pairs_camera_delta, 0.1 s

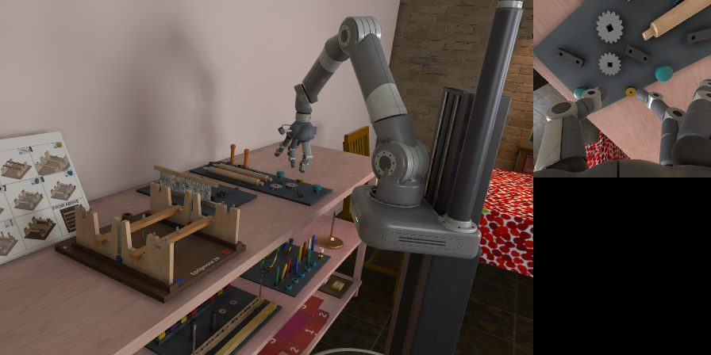R 123 -52 1679, -9 95 30, -43 -31 85, 47, tips 0 -36 176, 30 124 158, 0 34 178, -30 125 157. Base. Camera 543, 9 -95 -30

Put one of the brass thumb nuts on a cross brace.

position x=+13 y=+12 z=+35 rotation rx=-0.3 ry=+8.1 rz=+2.6 grip=+1 thumb thumb_x=+0 thumb_y=+0 thumb_z=+0 index index_x=+0 index_y=+2 index_z=-1 middle middle_x=+0 middle_y=+0 middle_z=+0 ring ring_x=+0 ring_y=+0 ring_z=+0 | base forward=+0 left=+0 turn_left=+0.0
